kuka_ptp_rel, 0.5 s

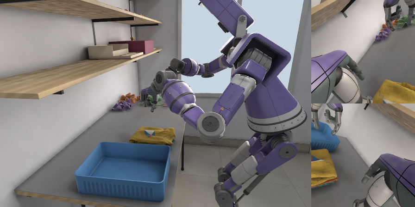R joints 65 55 -43 121 57 -59 17, 504 -138 228, 17 13 -98, 79 58 21, 24, tips 15 20 124, 15 74 125, 6 44 74, -10 40 66. L joints 56 38 -28 120 48 -74 9, 507 104 228, 17 -12 -98, -77 60 -21, 24, tips 15 -20 124, 15 -74 125, 7 -43 74, -10 -40 66. Torso joints 453. Base. Camera 267 1038 569, 20 -93 -32, -98 -20 -3

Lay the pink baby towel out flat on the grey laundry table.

R: PTP_REL {A1 0.05, A2 -0.08, A3 -0.03, A4 0.02, A5 -0.08, A6 -0.09, A7 0.07}
R: GRIP(24.2)
L: PTP_REL {A1 -0.05, A2 0.07, A3 0.07, A4 0.00, A5 0.08, A6 0.06, A7 -0.05}
L: GRIP(24.5)
SET_base({forward 3.3, left -73.9, turn_left -0.29})
